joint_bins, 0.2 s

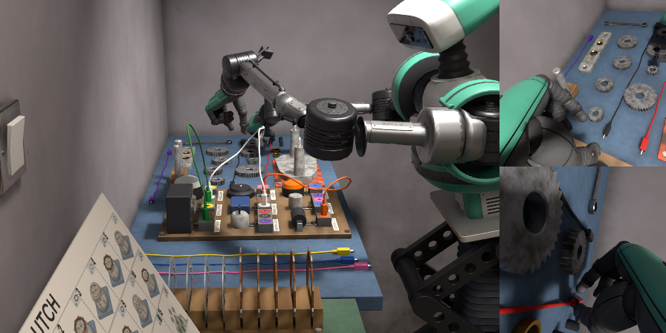R joints 22 69 -10 92 10 -86 23, 454 -659 10, -42 -64 -65, 83 -55 1, 2, tips 9 35 123, 16 61 125, 7 44 74, -10 40 65, -21 39 59. L joints 103 6 -75 70 92 -62 26, 540 -180 169, -26 -27 -93, -71 70 0, 16, tips 15 -25 124, 15 -69 125, 6 -43 74, -10 -40 66, -21 -39 59. Torso joints 190. Base. Camera 495 1531 591, 1 -96 -29, -100 0 -2

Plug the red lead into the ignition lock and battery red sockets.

128 128 128 129 128 127 128 32 130 125 129 129 127 129 128 128 128 128 128 128 128 128 128 128 129 128 130 128 128 129 44 128 128 128 128 128 128 128 128 128 128 128 128 128 128 128 128 128 128 128
